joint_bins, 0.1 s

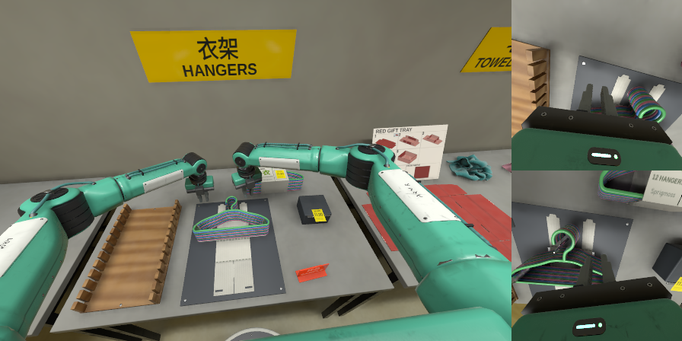R joints 79 15 -98 75 82 -78 44, 648 -30 137, -1 -2 -100, 30 -95 2, 17. L joints 71 26 -91 70 77 -76 50, 686 171 81, -1 2 -100, 8 -100 -2, 17. Torso joints 755. Base. Camera 140 -8 744, 73 -8 -68, -11 -99 0

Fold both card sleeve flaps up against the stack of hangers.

127 128 129 123 127 129 138 39 126 125 128 124 127 130 128 38 128 128 128 128
